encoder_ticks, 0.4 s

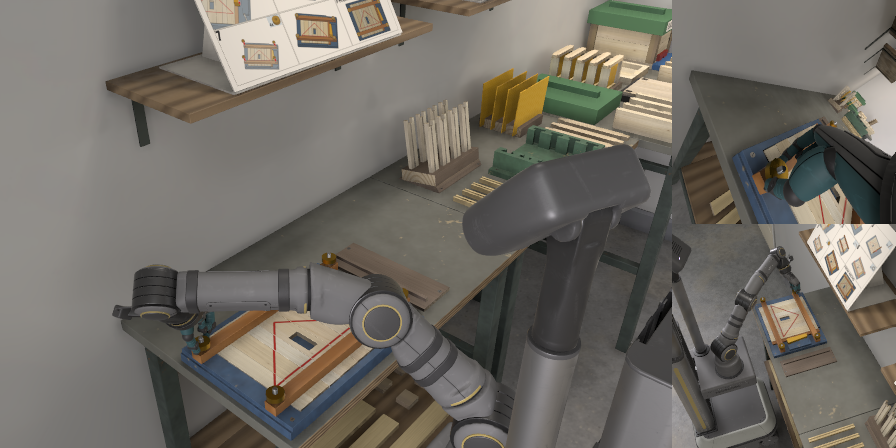R joints -23 36 28 55 -51 106 108, 493 205 60, 1 0 -100, 37 -93 0, 12, tips 13 23 104, 14 56 105, 6 38 52. Torso joints 266. Base. Camera -221 674 807, 56 -64 -53, -75 -66 -1
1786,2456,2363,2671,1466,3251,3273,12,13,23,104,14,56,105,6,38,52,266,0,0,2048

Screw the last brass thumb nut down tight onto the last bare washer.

1798,2434,2370,2704,1468,3223,3253,13,14,21,104,14,57,105,6,37,53,266,0,0,2048
